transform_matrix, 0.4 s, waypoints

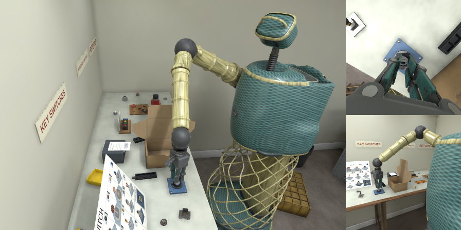R 603 304 65, 0 0 -100, 33 -94 0, 20. Base. Camera 806 1048 850, -18 -85 -50, -98 18 5
matrix: 0.942 0.335 -0.002 0.603 0.335 -0.942 0.000 0.304 -0.002 0.000 -1.000 0.065; gripper: 0.020
base: 0.000 0.000 0.000

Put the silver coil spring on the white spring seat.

matrix: 0.942 0.336 0.001 0.604 0.336 -0.942 0.000 0.305 0.001 0.000 -1.000 0.062; gripper: 0.016
